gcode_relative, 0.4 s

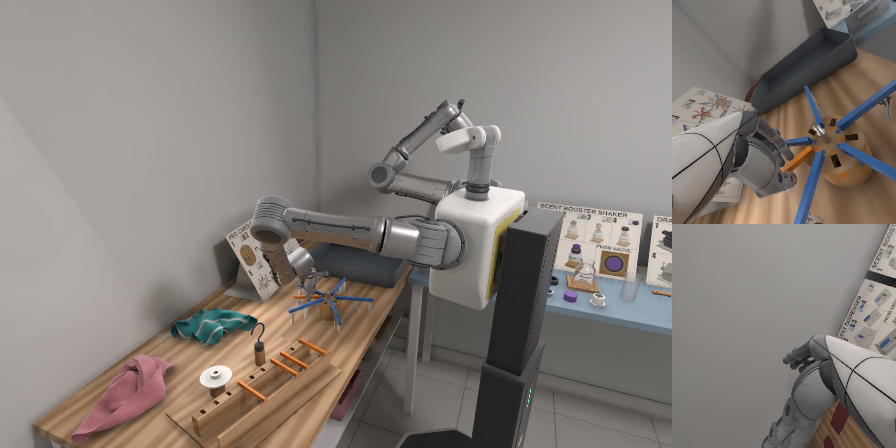R 440 -542 653, 95 -30 8, -24 -88 -42, 104, tips 9 -10 133, 25 112 135, 7 113 135, -11 113 131. L 589 114 79, 8 -2 -100, -52 85 -6, 15, tips 16 -35 134, 26 -66 136, 7 -66 135, -11 -44 70. Base. Camera -325 1138 893, 57 -74 -36, -79 -61 0

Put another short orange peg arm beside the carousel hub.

T2 G91 G1 X-2.5 Y4.6 Z33.3 A0.0 B0.1 C-2.0 S15.0
